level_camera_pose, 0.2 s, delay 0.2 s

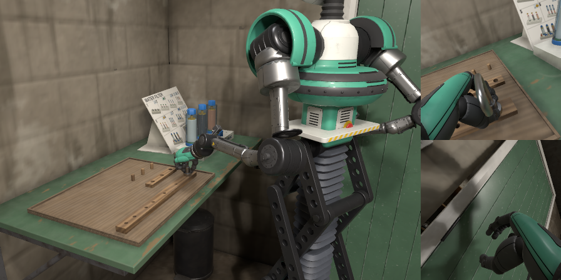R 588 323 1342, 65 36 67, 25 -93 26, 39, tips 15 20 124, 24 73 125, 6 74 125, -10 40 66, -21 39 59. L -83 487 1171, 1 91 41, 90 17 -39, 14, tips 15 -31 125, 23 -59 126, 6 -62 125, -10 -40 66, -22 -39 59. Base. Camera 542, 0 30 95, 100 -1 0
R647581585565536567525407526039t500500500i500500500m500500500r500500500l500500500 L479622543501591541590517461014t500500500i500500500m500500500r500500500l500500500 B500500500

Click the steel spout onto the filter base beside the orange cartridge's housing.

Rt500499500m500499500l501500499 L479622543501591541590517461000t501488497i500503499m500505498r500500497l501500497
